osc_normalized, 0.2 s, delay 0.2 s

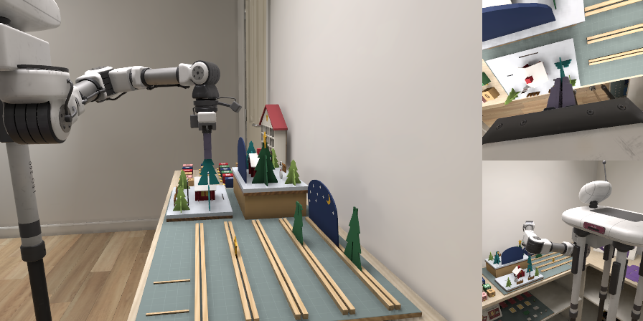R 604 167 187, 0 0 -100, -1 -100 0, 3. Base. Camera 571 -772 334, 13 98 -17, 99 -14 -1

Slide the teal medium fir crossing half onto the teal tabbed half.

[0.000, -0.001, -0.020, 0.000, 0.000, 0.000, 1.00, 0.000, 0.000, 0.000]
